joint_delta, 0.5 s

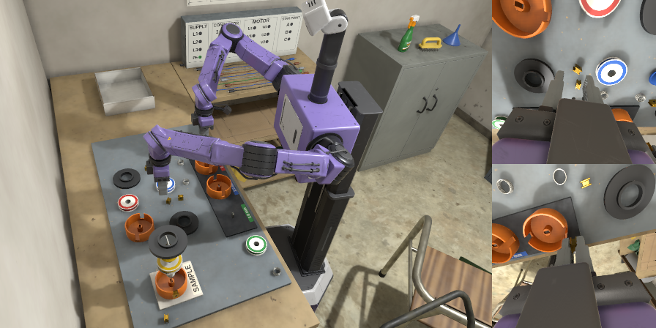R joints 118 45 67 119 -46 -94 90, 420 -135 123, 0 -1 -100, 13 -99 1, 11. L joints 114 15 55 71 -32 -87 68, 591 93 109, 0 0 -100, -3 -100 0, 34. Torso joints 743. Base. Camera 594 1008 1078, -22 -70 -68, -97 22 9

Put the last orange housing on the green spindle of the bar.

R449239541398485574586489 L365487544206490419169501 B500500500
